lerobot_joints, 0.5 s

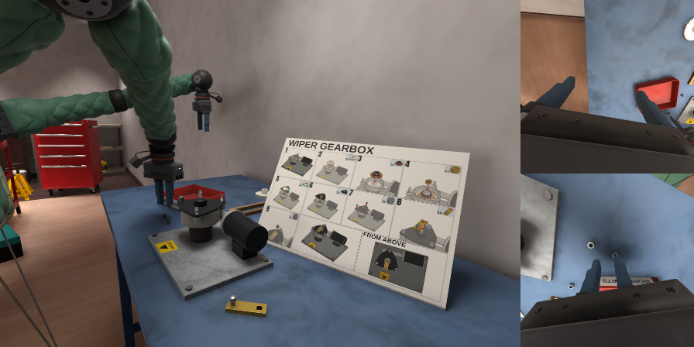R joints 121 38 -125 128 -79 64 38, 592 -109 920, 0 0 -100, -68 74 0, 24. L joints 106 48 -91 95 102 -100 49, 809 277 1123, 0 0 -100, 0 -100 0, 110. Torso joints 583. Camera 518 -903 1183, 44 87 -22, 90 -44 3
{"right_j1.pos": 120.8, "right_j2.pos": 37.8, "right_j3.pos": -124.8, "right_j4.pos": 127.6, "right_j5.pos": -79.4, "right_j6.pos": 64.5, "right_j7.pos": 37.6, "right_grip.pos": 22, "left_j1.pos": 106.3, "left_j2.pos": 47.8, "left_j3.pos": -90.5, "left_j4.pos": 95.4, "left_j5.pos": 101.7, "left_j6.pos": -100.1, "left_j7.pos": 48.6, "left_grip.pos": 100, "t1.pos": 583.4}

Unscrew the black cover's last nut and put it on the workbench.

{"right_j1.pos": 128.6, "right_j2.pos": 49.5, "right_j3.pos": -125.4, "right_j4.pos": 126.3, "right_j5.pos": -73.0, "right_j6.pos": 72.7, "right_j7.pos": 71.9, "right_grip.pos": 22, "left_j1.pos": 106.2, "left_j2.pos": 47.8, "left_j3.pos": -90.6, "left_j4.pos": 95.3, "left_j5.pos": 101.7, "left_j6.pos": -100.1, "left_j7.pos": 48.5, "left_grip.pos": 100, "t1.pos": 584.2}
